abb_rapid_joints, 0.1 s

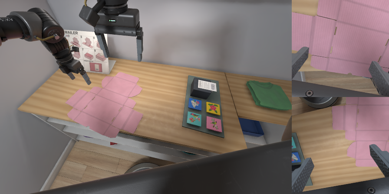R joints 151 -7 -131 93 -34 58 -142, 463 3 430, 0 0 -100, 36 93 0, 102. L joints 109 20 -129 68 -65 32 -75, 634 264 198, -4 -6 -100, -55 -83 7, 110. Torso joints 756. Head -10 53. Camera 122 -12 643, 59 -10 -80, -17 -98 0
T_ROB_R: MoveAbsJ [151.0,-6.7,-131.2,93.4,-33.7,57.5,-141.6], vmax, fine, tool0;
T_ROB_R: g_MoveTo 102.0;
T_ROB_L: MoveAbsJ [109.0,19.8,-128.6,68.4,-64.9,32.1,-74.6], vmax, fine, tool0;
T_ROB_L: g_MoveTo 110.0;
Set_torso [755.6];
Set_head [-10.0,53.0];

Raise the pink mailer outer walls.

T_ROB_R: MoveAbsJ [141.7,-6.1,-124.9,94.2,-44.0,48.3,-116.2], vmax, fine, tool0;
T_ROB_R: g_MoveTo 96.9;
T_ROB_L: MoveAbsJ [109.1,20.0,-128.5,68.7,-65.0,32.0,-74.5], vmax, fine, tool0;
